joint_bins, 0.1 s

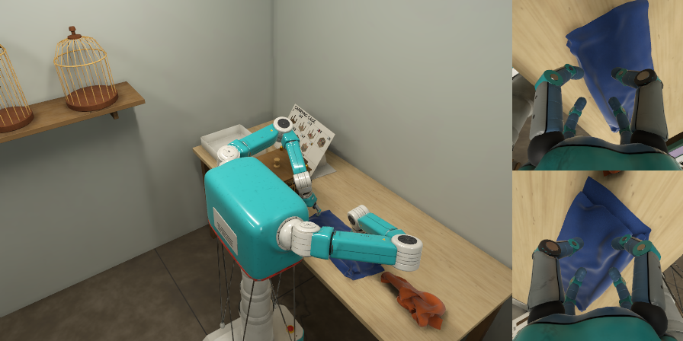R joints 76 66 -86 130 -113 71 108, 385 -229 113, 22 2 -97, -90 39 -20, 54, tips 0 -34 123, 34 0 123, 0 34 124, -33 0 123. L joints 94 32 -94 124 -110 74 137, 339 53 122, 25 -2 -97, 90 36 23, 54, tips 0 33 123, 33 0 123, 0 -34 123, -34 0 123. Torso joints 466. Base. Camera -559 -982 1353, 41 70 -59, 85 -52 -2

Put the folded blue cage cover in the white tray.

132 123 128 120 137 130 111 109 128 128 128 128 128 128 128 128 128 128 128 128 128 125 132 123 134 127 126 109 128 128 128 128 128 128 128 128 128 128 128 128 128 128 128 128
